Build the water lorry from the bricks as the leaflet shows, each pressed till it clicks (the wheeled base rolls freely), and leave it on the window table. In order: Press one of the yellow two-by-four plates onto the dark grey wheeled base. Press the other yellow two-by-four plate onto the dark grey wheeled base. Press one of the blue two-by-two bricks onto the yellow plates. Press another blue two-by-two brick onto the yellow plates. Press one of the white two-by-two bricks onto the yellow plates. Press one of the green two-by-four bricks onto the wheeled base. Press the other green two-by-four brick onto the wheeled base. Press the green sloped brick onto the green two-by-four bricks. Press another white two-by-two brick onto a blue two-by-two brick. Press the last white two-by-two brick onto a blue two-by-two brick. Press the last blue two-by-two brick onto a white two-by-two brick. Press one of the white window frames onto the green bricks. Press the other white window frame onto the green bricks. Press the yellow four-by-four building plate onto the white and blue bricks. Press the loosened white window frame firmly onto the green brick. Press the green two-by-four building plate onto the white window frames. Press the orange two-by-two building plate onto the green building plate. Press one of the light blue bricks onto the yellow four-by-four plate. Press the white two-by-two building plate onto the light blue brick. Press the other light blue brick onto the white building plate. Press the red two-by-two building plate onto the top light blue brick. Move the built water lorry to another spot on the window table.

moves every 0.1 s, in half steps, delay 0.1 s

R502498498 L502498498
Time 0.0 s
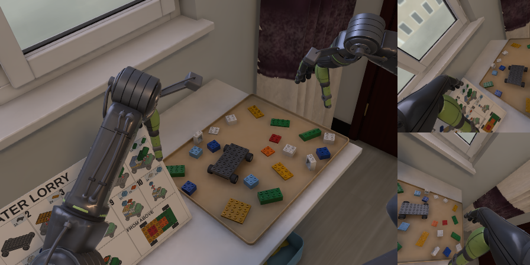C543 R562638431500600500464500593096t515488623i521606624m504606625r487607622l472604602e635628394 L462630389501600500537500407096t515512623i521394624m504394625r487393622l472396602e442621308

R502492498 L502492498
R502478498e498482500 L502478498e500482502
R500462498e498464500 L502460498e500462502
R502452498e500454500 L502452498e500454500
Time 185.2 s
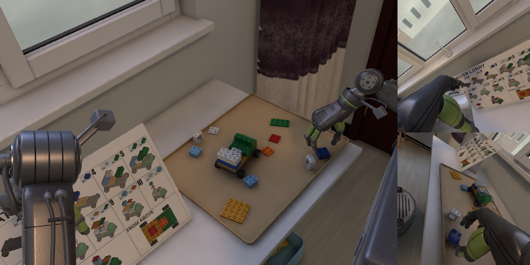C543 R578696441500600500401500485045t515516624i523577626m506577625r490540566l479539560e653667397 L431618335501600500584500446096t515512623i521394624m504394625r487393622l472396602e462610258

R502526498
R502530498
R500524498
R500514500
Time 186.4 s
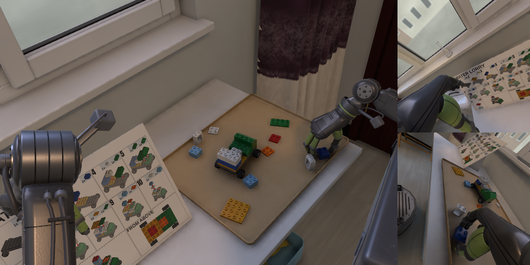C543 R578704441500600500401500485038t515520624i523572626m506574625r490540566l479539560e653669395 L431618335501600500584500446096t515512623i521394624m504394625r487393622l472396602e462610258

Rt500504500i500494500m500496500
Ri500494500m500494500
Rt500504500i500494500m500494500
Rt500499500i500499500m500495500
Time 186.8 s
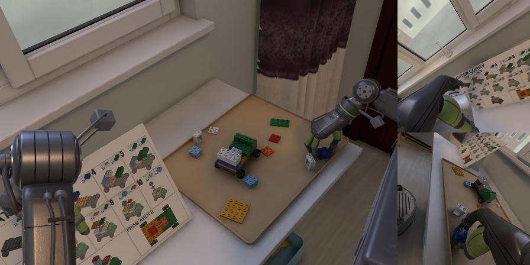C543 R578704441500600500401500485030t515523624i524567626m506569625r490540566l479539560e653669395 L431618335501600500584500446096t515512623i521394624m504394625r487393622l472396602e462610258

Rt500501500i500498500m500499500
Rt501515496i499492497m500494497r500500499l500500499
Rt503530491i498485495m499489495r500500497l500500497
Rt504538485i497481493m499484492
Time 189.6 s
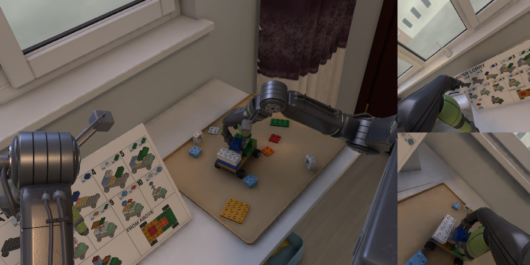C543 R513686439501600501419500559025t515525624i524565626m506566625r490543556l478542551e600674422 L431619335501600500584499446096t515512623i521394624m504394625r487393622l472396602e462610257

hold
hold
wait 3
R504498500
hold
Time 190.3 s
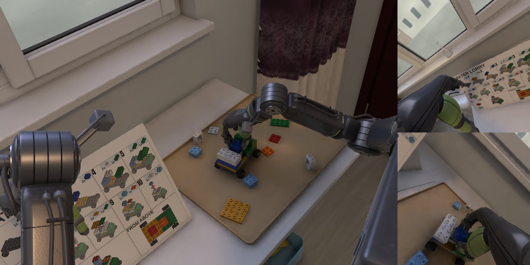C543 R513687439500600501419500559025t515525624i524565626m506566625r490543556l478542551e600675421 L431619335501600500584499446096t515512623i521394624m504394625r487393622l472396602e462610257

R502498500
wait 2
R498498496500502502500
R495498492
R495500491500502502500
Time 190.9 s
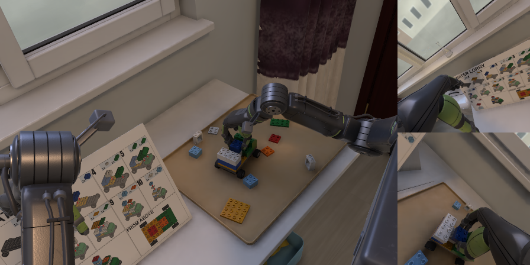C543 R513687439500600501419499559025t515525624i524565626m506566625r490543556l478542551e600675421 L431619335501600500584499446096t515512623i521394624m504394625r487393622l472396602e462610257

R495498492500502502500
R497500494500502502500
hold
R500502500
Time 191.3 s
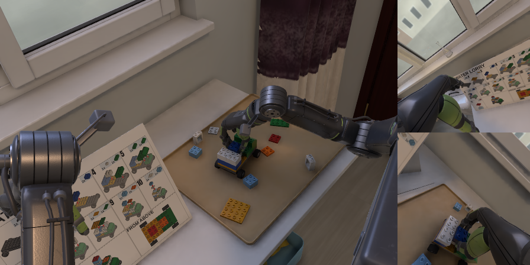C543 R511688437498600501420498561025t515525624i524565626m506566625r490543556l478542551e599676420 L431619335501600500584499446096t515512623i521394624m504394625r487393622l472396602e462610257

R500502500
R502504500
R502502502
R502500500500496500500
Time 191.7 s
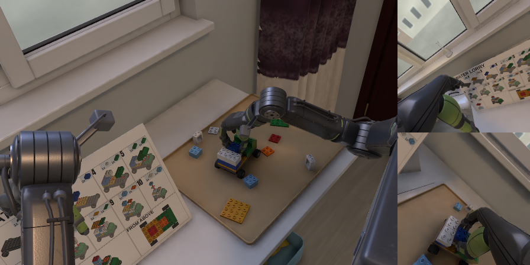C543 R511689437498600501420498561025t515525624i524565626m506566625r490543556l478542551e599676420 L431619335501600500584499446096t515512623i521394624m504394625r487393622l472396602e462610257

R502500498500494500500
R502502500500502500500
R500502500500510500500
R500510500498506498500
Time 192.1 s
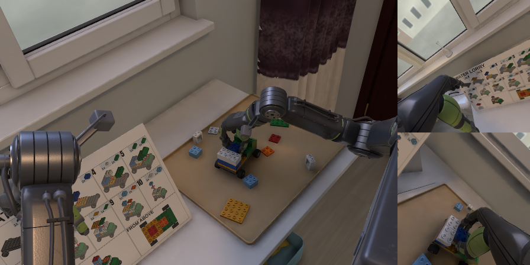C543 R511689437498600501420498560025t515525624i524565626m506566625r490543556l478542551e600676420 L431619335501600500584499446096t515512623i521394624m504394625r487393622l472396602e462610257

R500520500498498496500
R500526500495496494500
R502528500495498494500
R504530500496500500500
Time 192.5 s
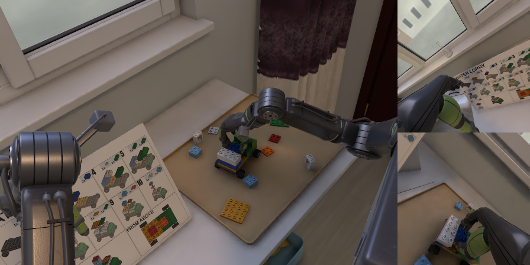C543 R511690437499600499421500561025t515524624i524564625m506565625r490543556l478542551e599676420 L431618334501600500584500446096t515512623i521394624m504394625r487393622l472396602e462610258

R506530499498500504500
R506530499504500498500
R504526498507500491500
R504514498501500494500
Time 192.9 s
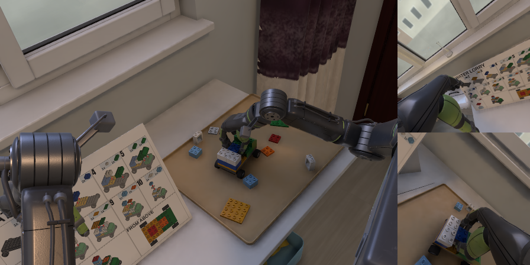C543 R511690437497600500421497561025t515524624i524564625m506565624r490543556l478542551e600677419 L431618334501600501584500446096t515512623i521394624m504394625r487393622l472396602e462610257

R504502500496500500500
R506500501
hold
R504502498
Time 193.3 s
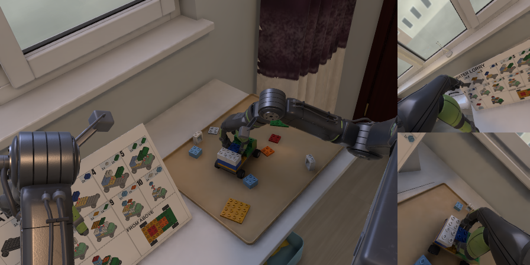C543 R511690437498600500421498561025t515524624i524564625m506565625r490543556l478542551e600676420 L431619335501600500584499446096t515512623i521394624m504394625r487393622l472396602e462610257

hold
Rt503528491i498486495m500487495
R502500498t501510498i499495499m500496499
R504498498t500499500i500501500m500501500
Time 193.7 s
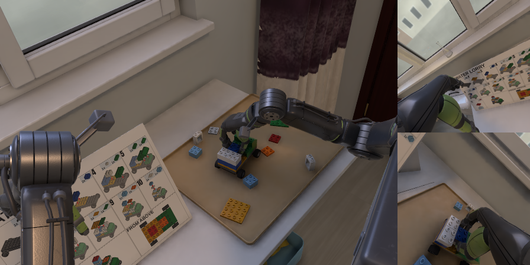C543 R511690437498600501421498561026t515524624i524564625m506565625r490543556l478542551e600676420 L431619335501600500584499446096t515512623i521394624m504394625r487393622l472396602e462610257

Rt500497500i500503500m499503500
Rt500495500i500505500m500505500
R502498500t500494500i500509500m500508500r500498504l501499504
R502494500t500497500r500499504l500499503
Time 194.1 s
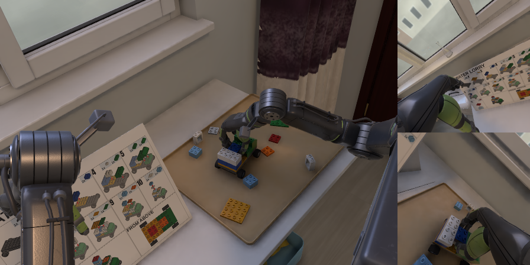C543 R511690437498600500421498561032t515521624i524568626m506569625r490543556l478542551e600676420 L431619335501600500584499446096t515512623i521394624m504394625r487393622l472396602e462610257

R500484500i500504500m500503500r500498507l501498506
R500474500t501502500r500500504l500499503
R500468500i500499500r500500504l500500503
R502470500r500500502l500500502
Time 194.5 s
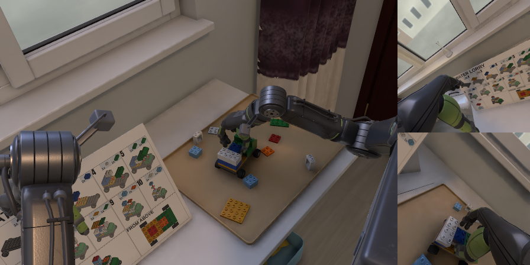C543 R511687437498600500421498561041t515518624i524575626m506574625r490541562l478540556e599676420 L431619335501600500584499446096t515512623i521394624m504394625r487393622l472396602e462610257

R502480498r500500502
hold
Rr500500501l501500501
Rr500499501
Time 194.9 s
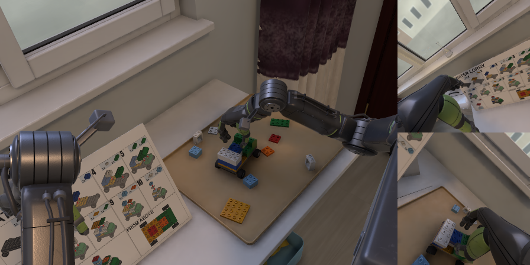C543 R511683437498600500421498561039t515520624i524574626m506574625r490541565l478540558e597674422 L431619335501600500584499446096t515512623i521394624m504394625r487393622l472396602e462610257

hold
Rt499497501i499504501m500496498l500500501
Rt499487502i497515502m499483488
Rt500476501i494522500m499471467
Rt501474499i493523498m500475458
Rt501480497i494518496m501487463r500500501
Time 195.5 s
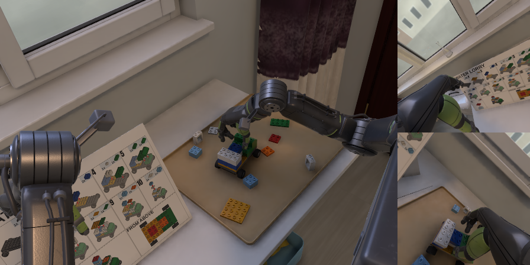C543 R511683437498600500421498561049t514508626i521588628m505557612r490540566l478539559e597674422 L431619335501600500584499446096t515512623i521394624m504394625r487393622l472396602e462610257

Rm501497484
Rm501499493
Rm500500497
hold
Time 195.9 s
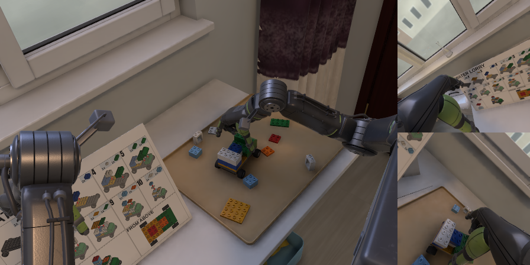C543 R511683437498600500421498561071t515488623i515605624m506543578r490540566l478540560e597674422 L431619335501600500584499446096t515512623i521394624m504394625r487393622l472396602e462610257

hold
hold
hold
R493490509t500508501i500486502
R480484520t500511501i500482498
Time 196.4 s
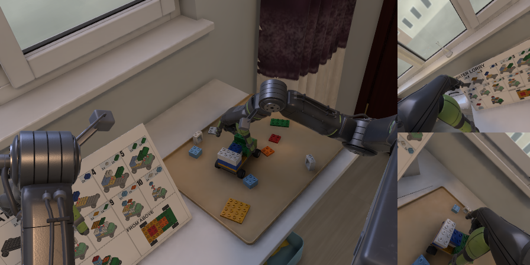C543 R511683437498600500421499561071t515488623i515605624m506544575r490540566l478540560e597674422 L431619335501600500584499446096t515512623i521394624m504394625r487393622l472396602e462610257

R458496543500502500500t500514501i500484497
R437516563500504500500t500511497i500487486
R428530572500504498500t500511491i501489485
R428536572500506498500t500513483i501490488
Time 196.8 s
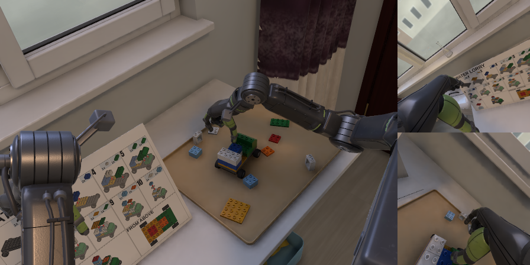C543 R500684448499600500422499562044t516504623i515582617m506544575r490540566l478540560e588672423 L431619335501600500584499446096t515512623i521394624m504394625r487393622l472396602e462610257

R430538572502506500500t500510485i501491494
R435538566502504502500t500511490i501491499
R453534547502504502500t501511496i501495499
R473528529t502510499i501495500
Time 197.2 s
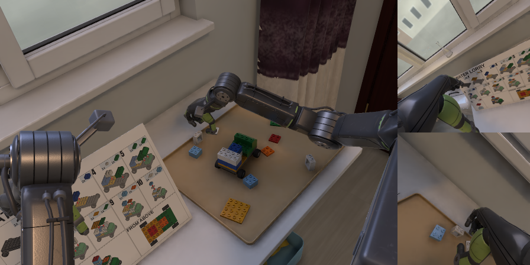C543 R485693463500600499424501565024t516518607i517570608m506544575r490540566l478540560e574667423 L431619335501600500584499446096t515512623i521394624m504394625r487393622l472396602e462610257

R489516513t500500499i500498499m500500499r500500499
Rt500504498i501492497m500500497r500500497l501500498
Rt500499500i500498500m501500500r500500499l500499500
R502498500500500500500t501502500m500500501r500500501
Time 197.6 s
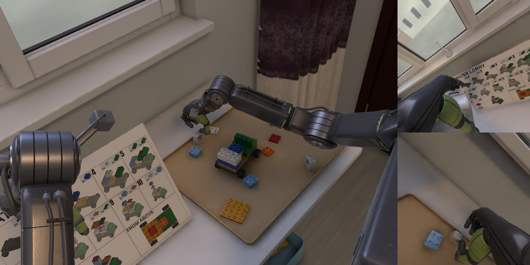C543 R482696466500600500425500566015t517524606i518565606m506544573r490540565l479540559e570666423 L431619335501600500584499446096t515512623i521394624m504394625r487393622l472396602e462610257

Rt501503501l500500501
Rt500506498i501494498m500500499r500500499l501500499
R502500498t500502500i500499500m500500501r500500501l501500500
R502512498500502500500i500501500m500500501r500500501
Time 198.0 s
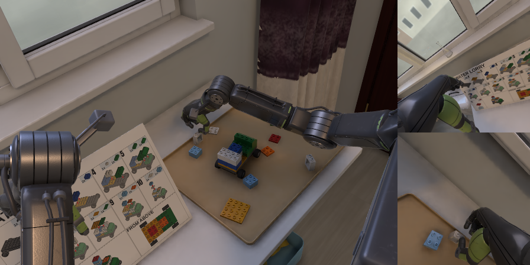C543 R482696466500600500425500566010t517529605i518563607m506543574r490540565l479539559e570665423 L431619335501600500584499446096t515512623i521394624m504394625r487393622l472396602e462610257

R504524498500504500500m500500501r500500501l500500501
R504528498i500502501
R502522500
R502512500
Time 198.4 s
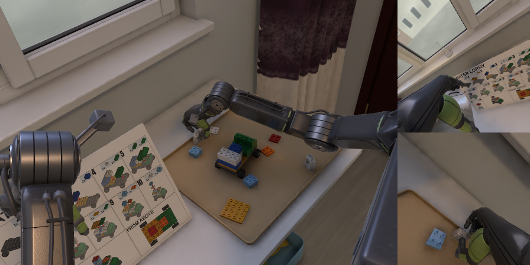C543 R482701466500600500426500567012t517528606i518566608m506543575r490540566l479539560e570667421 L431619335501600500584499446096t515512623i521394624m504394625r487393622l472396602e462610257

hold
R502498498
hold
Rt500505500i500495500
R502498500
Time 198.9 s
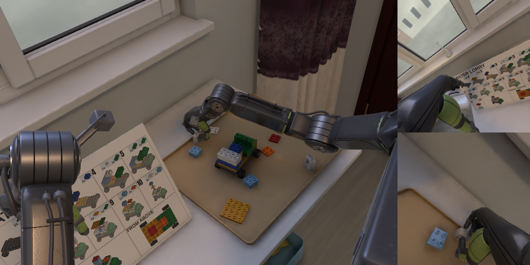C543 R482702466500600500426500567012t517528606i518566608m506543575r490540566l479539560e570668421 L431619335501600500584499446096t515512623i521394624m504394625r487393622l472396602e462610257

Ri500495500
Ri501495500
Rt500501500i501495500
Rt500499499i500498498
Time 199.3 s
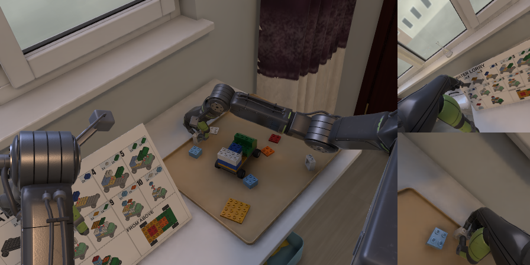C543 R482702466500600500426500567005t517532606i518560608m506543574r490540566l479539560e570668421 L431619335501600500584499446096t515512623i521394624m504394625r487393622l472396602e462610257

Rt501506497i501493496m500500497r500500497l500501498
Rt501512494i502489493l501500497
Rt502514493i503488493m500500497r500500497
Rt502514493i503486493m500500497r500500497l501500497
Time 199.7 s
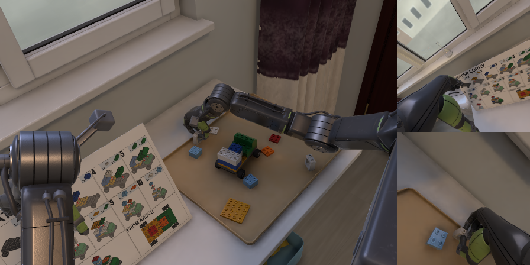C543 R482702466500600500426500567003t518533605i519558607m506543572r490540564l479539558e570668421 L431619335501600500584499446096t515512623i521394624m504394625r487393622l472396602e462610257

R502496500t502514494m500500497r500500497
R502490500m500500497r500500497l500500498
R504484498m500500497r500500497l500500498
R511478493
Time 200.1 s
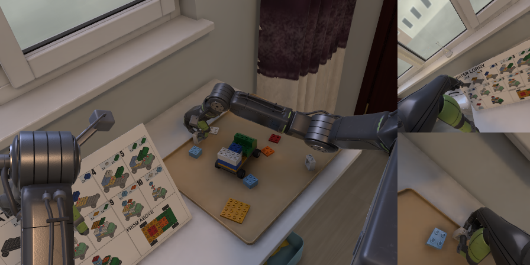C543 R482701466500600500426500567002t518534606i518558608m506543568r490540561l479539555e570667421 L431619335501600500584499446096t515512623i521394624m504394625r487393622l472396602e462610257

R523474485i503485491m500500497r500501497l500501498
R543468469500496500500
R561462453500492500500m500500497l500501498
R573460448500490500500t502514493m500501498r499501498
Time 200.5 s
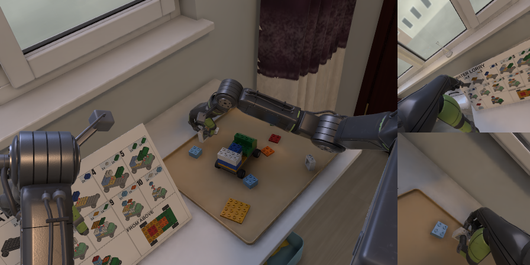C543 R489695461500600500424500565002t518534606i519558608m506543565r490541558l479540553e576669422 L431619335501600500584499446096t515512623i521394624m504394625r487393622l472396602e462610257

R576460445498490500500
R569466450498490500500
R558474457500492498500m500501499r500502499l500501499e551500508
R539488472
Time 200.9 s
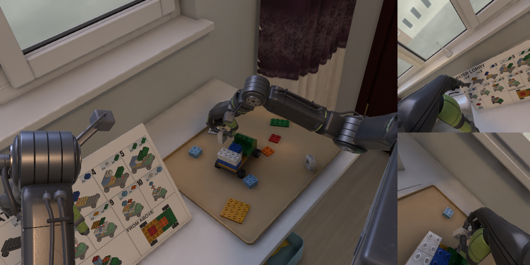C543 R504688450499600501420499560002t518534606i519558608m506544564r490541556l478541551e591672423 L431618335501600500584499446096t515512623i521394624m504394625r487393622l472396602e462610257

R520498484498498498500
R508500495
hold
hold
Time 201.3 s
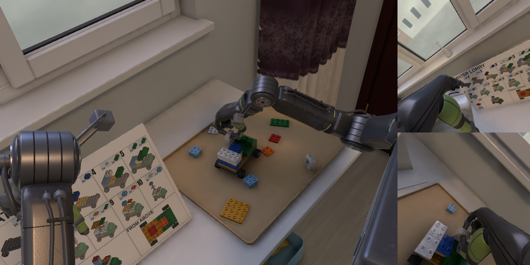C543 R508687447500600500419500559003t518534606i519558608m506545563r490543556l478542551e596672424 L431619335501600500584499446096t515512623i521394624m504394625r487393622l472396602e462610257

R502498498
R504498498
R508500497502504504500
R514500498505508506500
R516500498507510505500
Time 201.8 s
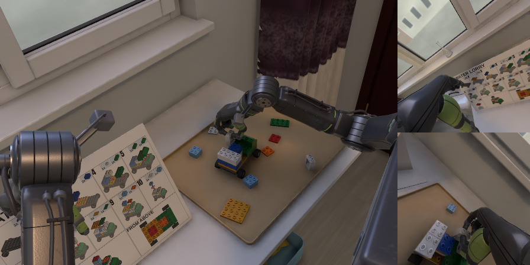C543 R509687446499600501420499560003t518534606i519558608m506545563r490543556l478542551e597673423 L431619335501600500584499446096t515512623i521394624m504394625r487393622l472396602e462610257

R514500496507510505500
hold
R504500500
R502502500
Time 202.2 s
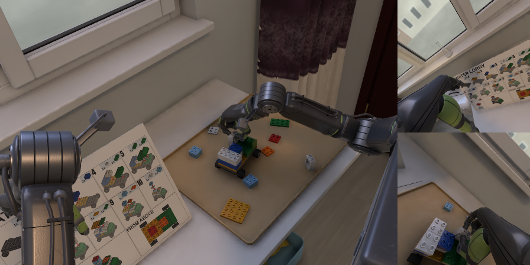C543 R511688446496600505424494564003t518534606i519558608m506545563r490543556l478542551e600674422 L431619335501600500584499446096t515512623i521394624m504394625r487393622l472396602e462610257

R502504500
R502504500
R502502502
R504502500502498500500
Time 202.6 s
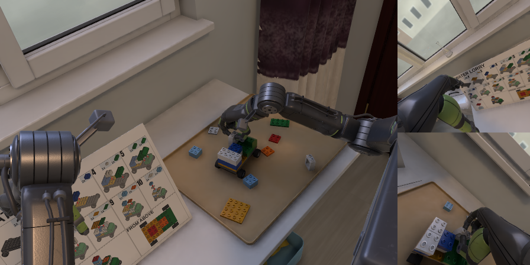C543 R511689447496600505424494564003t518534606i519558608m506545563r490543556l478542551e601675422 L431619335501600500584499446096t515512623i521394624m504394625r487393622l472396602e462610257

R504500498
R500500498500502500500
R498500500500504500500
R500504500500502500500
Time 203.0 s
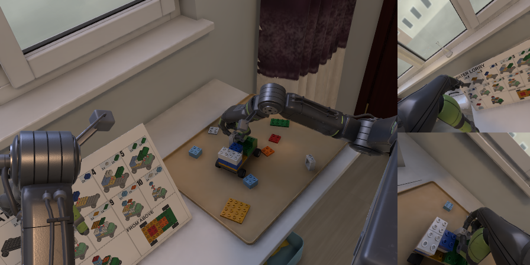C543 R511689447496600505424494564003t518534606i519558608m506545563r490543556l478542551e601675422 L431619335501600500584499446096t515512623i521394624m504394625r487393622l472396602e462610257

R504506498500498500500
R504508498
R502508500
Rt503513494
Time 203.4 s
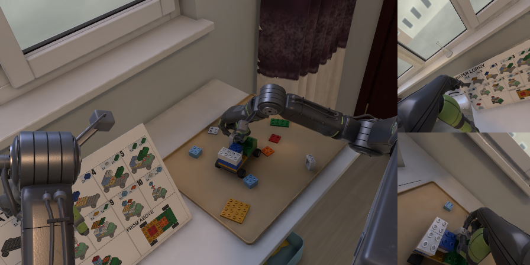C543 R511689447496600506424493564002t518534605i520558608m506545563r490543556l478542551e601675421 L431619335501600500584500446096t515512623i521394624m504394625r487393622l472396602e462610257

R502506500
hold
hold
R504496500496500496500t503517491i503483489
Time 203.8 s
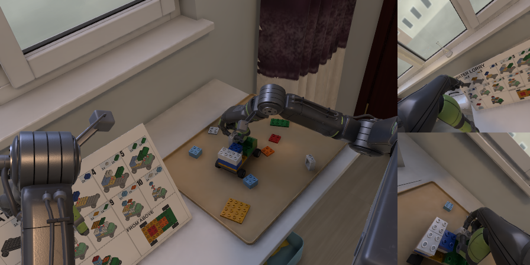C543 R511689447496600506424493564003t519534605i520558607m506545563r490543556l478542551e601675421 L431619335501600500584499446096t515512623i521394624m504394625r487393622l472396602e462610258

R504486502493500495500i503482489
R502478504493500495500t502518490
R502476504494500497500
R502488502
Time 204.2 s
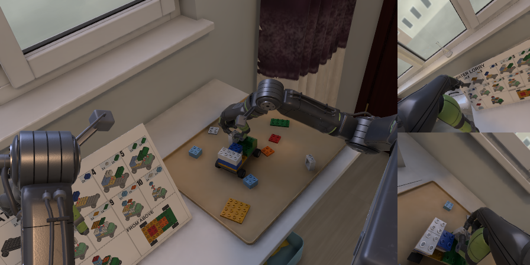C543 R511687447499600502424498564003t520534605i518558608m506545563r490543556l478542551e599673423 L431619335501600500584499446096t515512623i521394624m504394625r487393622l472396602e462610258

R502502500
R502510500
R502514500
R502514500
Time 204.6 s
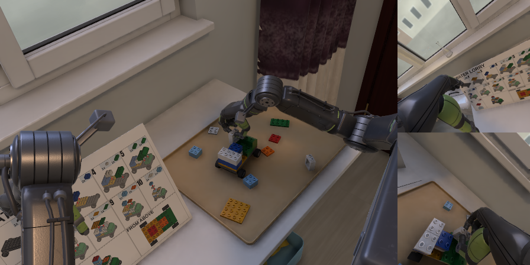C543 R512687447500600500424500564002t520534605i518558608m506545563r490543556l478542551e598673423 L431619335501600500584499446096t515512623i521394624m504394625r487393622l472396602e462610257

R500512498
R502506498
hold
R502496500
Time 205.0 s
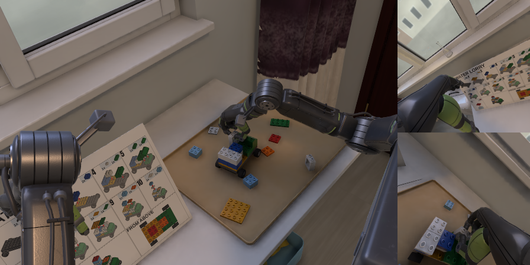C543 R511689447499600500424499564002t520534605i518558608m506545563r490543556l478542551e599674422 L431618335501600500584500446096t515512623i521394624m504394625r487393622l472396602e462610257

R502484500
R502478500
R502476500
hold
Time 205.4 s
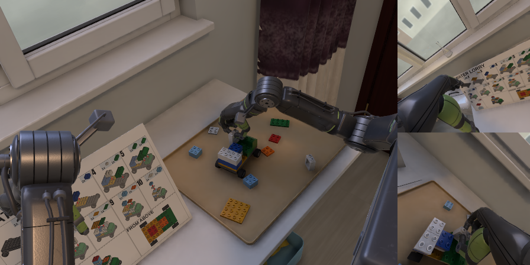C543 R511687447500600500424500564002t520534605i518558608m506545563r490543556l478542551e598673423 L431619335501600500584499446096t515512623i521394624m504394625r487393622l472396602e462610258

R502494498
hold
Rt500517491i504482487
R500498500500498500500
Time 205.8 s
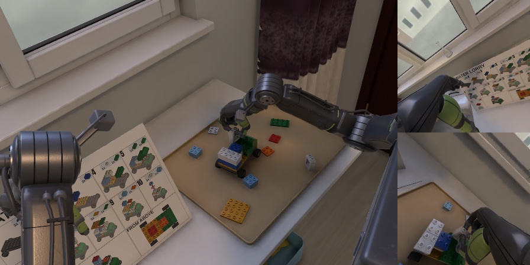C543 R512685447500600500424500564002t520534605i518558608m506545563r490543556l478542551e598673424 L431619335501600500584499446096t515512623i521394624m504394625r487393622l472396602e462610257

R500498498504492504500t500515493i504483489
R498498498507484505500i503484490
R498500498507480507500t501514493
R498500498507480507500
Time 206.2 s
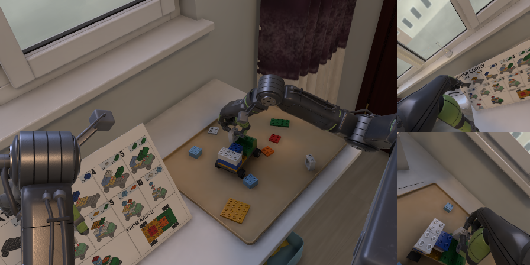C543 R511685447498600502420497559003t519534606i518558608m506545563r490543556l478542551e599672424 L431619335501600500584499446096t515512623i521394624m504394625r487393622l472396602e462610257

R500508498504488504500i503485490
R500514498
R502510498
Ri503485491
